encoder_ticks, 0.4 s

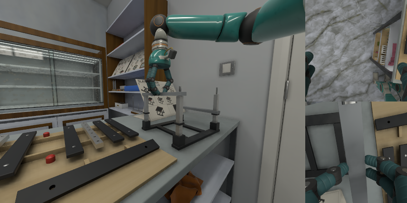R joints 98 96 -65 105 107 -98 -42, 435 -384 184, -2 -1 -100, 23 97 -1, 23, tips 0 -20 145, 12 20 146, -12 21 147. L joints 147 22 105 74 67 94 -155, 510 464 355, 26 0 -97, -1 -100 0, 126, tips 0 75 145, 12 -74 147, -12 -74 147. Torso joints 443. Base. Head -46 6. Camera 169 -66 186, 69 -71 -10, -72 -70 0
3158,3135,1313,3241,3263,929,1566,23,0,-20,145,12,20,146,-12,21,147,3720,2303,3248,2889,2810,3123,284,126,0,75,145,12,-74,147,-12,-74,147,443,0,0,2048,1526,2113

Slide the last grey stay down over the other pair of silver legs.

3152,3135,1311,3244,3260,936,1566,8,0,-6,140,12,8,142,-12,8,143,3720,2303,3248,2889,2810,3123,284,126,0,75,145,12,-74,147,-12,-74,147,443,0,0,2048,1526,2115
